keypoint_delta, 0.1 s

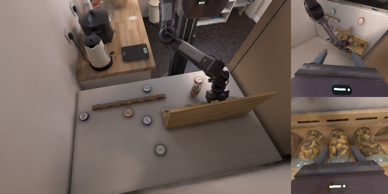R 382 771 354, 10 87 -47, 98 0 21, 76. L 430 320 684, -40 76 -51, 82 54 17, 80. Base. Camera 862, -4 87 50, 100 4 0

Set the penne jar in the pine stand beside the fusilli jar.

R499492505499500501499500501 L500500500500500500500500500 B500500500
